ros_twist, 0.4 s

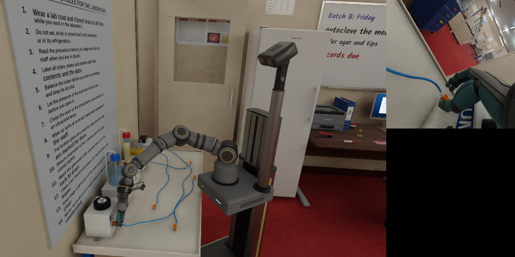R 632 27 67, 21 -4 -98, 42 90 5, 30, tips 13 18 104, 20 61 106, 6 61 106. Base. Camera 804 912 813, -47 -82 -34, -87 48 5

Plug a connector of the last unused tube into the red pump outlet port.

twist: {linear: {x: -0.200, y: 0.061, z: 0.037}, angular: {x: -0.01, y: -0.01, z: 1.24}}
gripper: {position: 0.030}
thumb: {thumb_x: 0.000, thumb_y: 0.000, thumb_z: 0.000}
index: {index_x: 0.000, index_y: 0.000, index_z: 0.000}
middle: {middle_x: 0.000, middle_y: 0.000, middle_z: 0.000}
cmd_vel: {linear: {x: 0.000, y: 0.000}, angular: {z: 0.000}}
